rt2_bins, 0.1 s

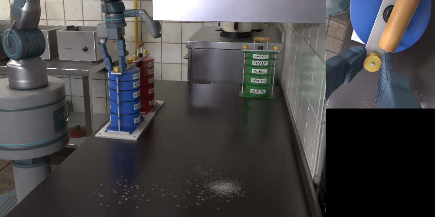R 471 -217 237, 7 0 -100, 100 0 7, 23. Base. Camera 770 -1426 505, -12 94 -32, 99 13 0

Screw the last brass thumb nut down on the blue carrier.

0 127 126 128 128 128 83 215 128 128 128
